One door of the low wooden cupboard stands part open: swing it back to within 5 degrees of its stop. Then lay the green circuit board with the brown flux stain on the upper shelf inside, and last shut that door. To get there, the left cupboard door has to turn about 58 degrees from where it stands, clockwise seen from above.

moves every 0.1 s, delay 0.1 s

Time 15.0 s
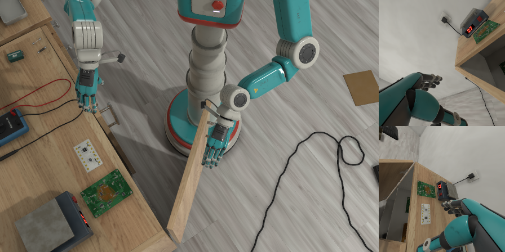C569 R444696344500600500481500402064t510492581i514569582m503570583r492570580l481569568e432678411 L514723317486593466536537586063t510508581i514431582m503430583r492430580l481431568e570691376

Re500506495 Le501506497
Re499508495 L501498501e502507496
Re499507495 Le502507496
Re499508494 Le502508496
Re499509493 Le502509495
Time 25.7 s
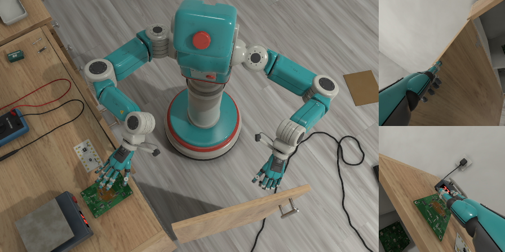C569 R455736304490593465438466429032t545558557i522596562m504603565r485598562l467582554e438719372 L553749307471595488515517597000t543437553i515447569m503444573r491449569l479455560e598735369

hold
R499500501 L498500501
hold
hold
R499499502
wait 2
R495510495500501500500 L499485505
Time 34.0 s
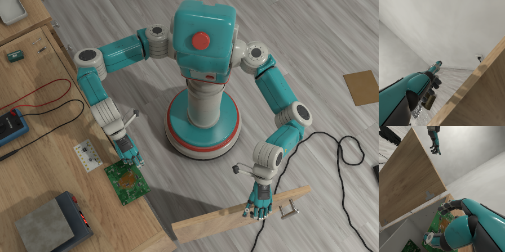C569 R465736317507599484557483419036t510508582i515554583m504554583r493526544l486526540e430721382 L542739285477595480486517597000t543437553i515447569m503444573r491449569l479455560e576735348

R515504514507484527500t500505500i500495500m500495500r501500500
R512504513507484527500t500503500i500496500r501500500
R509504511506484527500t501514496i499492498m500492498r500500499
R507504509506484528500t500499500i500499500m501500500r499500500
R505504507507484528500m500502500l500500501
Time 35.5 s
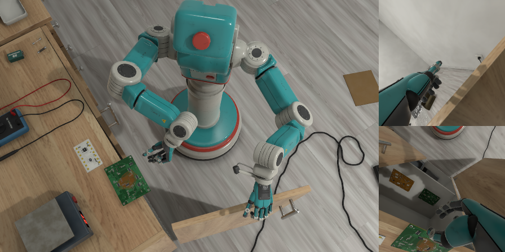C569 R472742319410524463530595490022t510515582i515547583m504547582r493526544l486526540e458708363 L542739284477595480486517597000t543437553i515447569m503444573r491449569l479455560e576735348

R503503489504489518500
R502502493503492512500
R500501497502496506500
R499500500500498503500
R499500501
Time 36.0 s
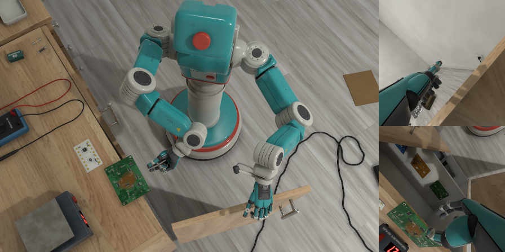C569 R474743312414501448502600500022t510515582i515547583m504547582r493526544l486526540e466710360 L542739284477595480486517597000t543437553i515447569m503444573r491449569l479455560e576735348

R500500501500500500500
hold
R499499502
R497499501
R490499495
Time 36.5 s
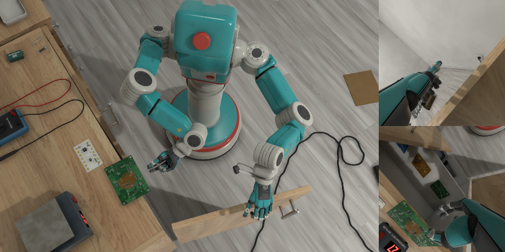C569 R474743312415500448500600500022t510515582i515547583m504547582r493526544l486526540e466710360 L542739284477595480486517597000t543437553i515447569m503444573r491449569l479455560e576735348

R483498489
R480499488
R482499490
R488499495
hold
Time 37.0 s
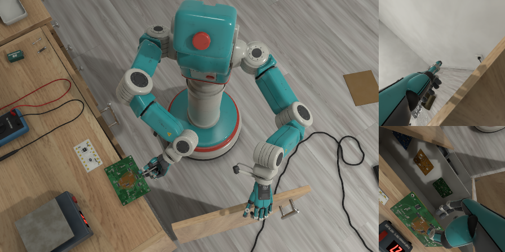C569 R467743307415500448500600500022t510515582i515547583m504547582r493526544l486526540e463711360 L542740284477595480486517597000t543437553i515447569m503444573r491449569l479455560e576735348

hold
Rt500505500i500494500m500496500
hold
Rt500505500i500494500m500496500
Rt500504500i500494500m500495500
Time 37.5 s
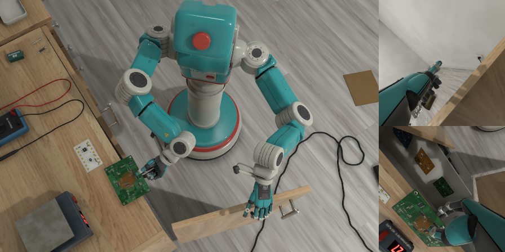C569 R465743306415500448500600500016t510518582i515543583m504544582r493526544l486526540e463711360 L542740284477595480486517597000t543437553i515447569m503444573r491449569l479455560e576735348

Rt500504500i500494500
Rt500504500i500494499m500495500
Rt500504500i500494499m500495500
Rt500504500m500495500
Rt499500500i500499500m500495500
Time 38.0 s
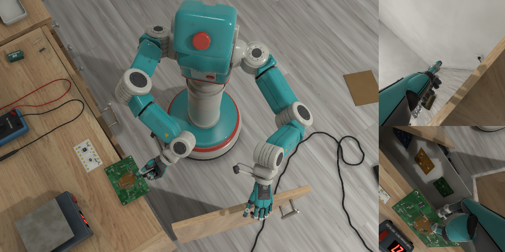C569 R465743306415500448500600500002t510523582i516534583m504537583r493526544l486526540e463711360 L542739284477595480486517597000t543437553i515447569m503444573r491449569l479455560e576735348

Rt500506498i499497499m500499499
Rt502516494i498493497m500496497r500500499l500500499
Rt503524488i497489494m499492494r500500498l500500498
R499498502t503524487i496488493m499490494
R500488502i496486493r500500498l501500498e504493502
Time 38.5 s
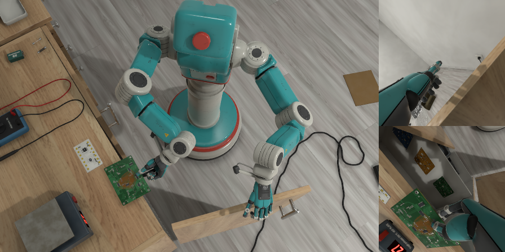C569 R465743306415500448500600500000t510526582i514534583m505534582r493526542l486526538e463711360 L542739284477595480486517597000t543437553i515447569m503444573r491449569l479455560e576735348

R500476502t503522488m498490494r500500498
R500472502l501500498
R499475502t503520489m499489493r500500498
R499484502
hold
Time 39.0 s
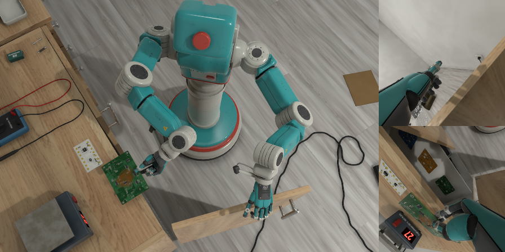C569 R465732306415500448500600500000t509527581i516533583m504535582r493526540l486526536e464706362 L542740284477595480486517597000t543437553i515447569m503444573r491449569l479455560e576735348

Rt504521489r500501498l500500499
hold
hold
hold
hold
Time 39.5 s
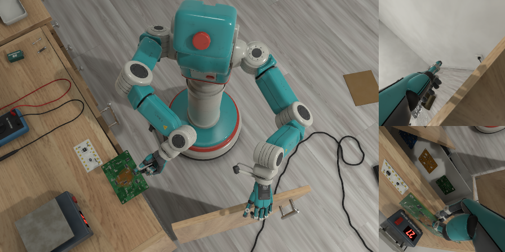C569 R465731306415500448500600500000t509527581i516533583m504534582r493527538l486526535e464706363 L542739284477595480486517597000t543437553i515447569m503444573r491449569l479455560e576735348

R498500502
hold
hold
hold
R508498513
R517497526
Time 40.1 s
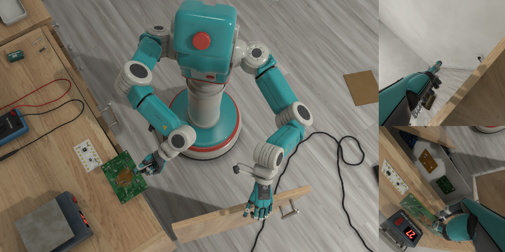C569 R465731306415500448500600500000t509527581i516533583m504534582r493527538l486526535e464706363 L542739284477595480486517597000t543437553i515447569m503444573r491449569l479455560e576735348

R525496536
R527498540
R522510538499500500500e506493503
R513526533e506496501
R502539525500500499500e501508495
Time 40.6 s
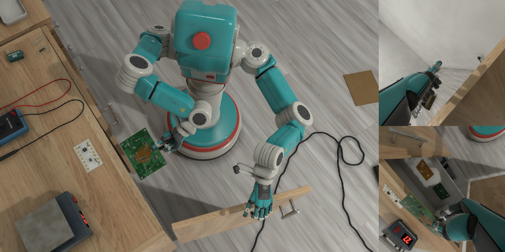C569 R477734325415500447500600499000t509527581i516533583m504534582r493527538l486526535e464701365 L542740285477595480486517597000t543437553i515447569m503444573r491449569l479455560e576735348

R494546518t505521489i495486493m499490494r500501499l500501500e495519490
R490550514500499500500e496524488
R489550512e495528488
R488550511500499500500e496533488
R487550508
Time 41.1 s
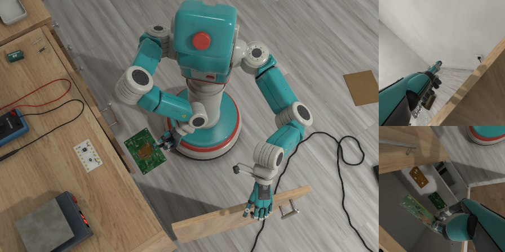C569 R474758333416500446500600499000t510526582i516532583m505534582r494528537l486527534e464709361 L542740284477595480486517597000t543437553i515447569m503444573r491449569l479455560e576735348

R485550505e493537493 Le498501499
R484549502e486546497
R483549500e485547501
R482549500e490542504
R482549500e492539507
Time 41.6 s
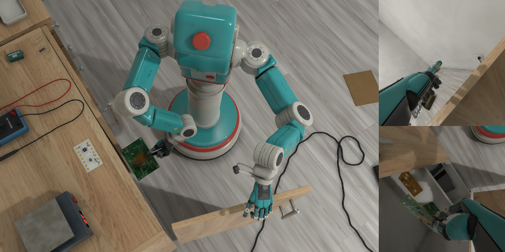C569 R467782334416500446500600500000t510526582i516532583m505534582r494528537l486527534e459731358 L542739284477595480486517597000t543437553i515447569m503444573r491449569l479455560e576735348

R482548499e493541511
R482548499t505522488l500501499e494543515
R483547499e497542518
R486540500e500535517
R489529500e503525513
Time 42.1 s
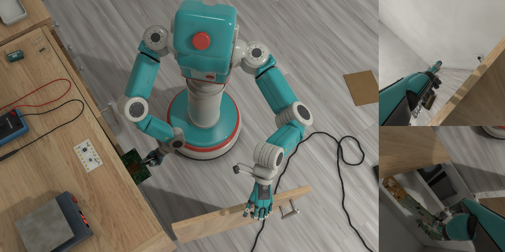C569 R457811333416500446500600499000t510526582i516532583m505534582r494528537l486527534e456752364 L542739284477595480486517597000t543437553i515447569m503444573r491449569l479455560e576735348

R494515501
R498505501
hold
hold
hold
